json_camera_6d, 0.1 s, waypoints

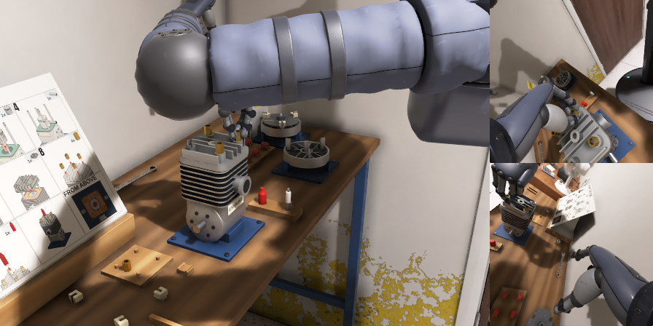R -110 -259 1244, 1 91 42, -69 32 -65, 96, tips 15 -12 123, 24 104 125, 7 106 125, -10 40 66, -21 39 59. L -16 -59 993, 1 91 41, -68 31 -66, 4, tips 16 -37 124, 25 -57 126, 6 -56 125, -10 -42 57, -22 -41 51. Base. Camera 1380, -1 -91 -42
{"right": {"position": [-0.110, -0.259, 1.244], "rotation": [0.725, 0.283, -0.628, -0.688, 0.316, -0.653], "gripper": 0.096, "thumb": [0.015, -0.012, 0.123], "index": [0.024, 0.104, 0.125], "middle": [0.007, 0.106, 0.125], "ring": [-0.010, 0.040, 0.066], "little": [-0.021, 0.039, 0.059]}, "left": {"position": [-0.016, -0.059, 0.993], "rotation": [0.730, 0.276, -0.625, -0.683, 0.310, -0.661], "gripper": 0.004, "thumb": [0.016, -0.037, 0.124], "index": [0.025, -0.057, 0.126], "middle": [0.006, -0.056, 0.125], "ring": [-0.010, -0.042, 0.057], "little": [-0.022, -0.041, 0.051]}, "base": [0.000, 0.000, 0.000]}

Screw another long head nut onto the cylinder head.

{"right": {"position": [-0.110, -0.259, 1.244], "rotation": [0.724, 0.284, -0.629, -0.689, 0.319, -0.650], "gripper": 0.096, "thumb": [0.015, -0.012, 0.123], "index": [0.024, 0.106, 0.124], "middle": [0.007, 0.106, 0.125], "ring": [-0.010, 0.040, 0.065], "little": [-0.021, 0.039, 0.059]}, "left": {"position": [-0.014, -0.059, 0.992], "rotation": [0.317, 0.395, -0.862, -0.948, 0.141, -0.284], "gripper": 0.000, "thumb": [0.016, -0.048, 0.120], "index": [0.022, -0.050, 0.123], "middle": [0.006, -0.053, 0.123], "ring": [-0.010, -0.042, 0.056], "little": [-0.022, -0.042, 0.051]}, "base": [0.001, 0.000, 0.000]}
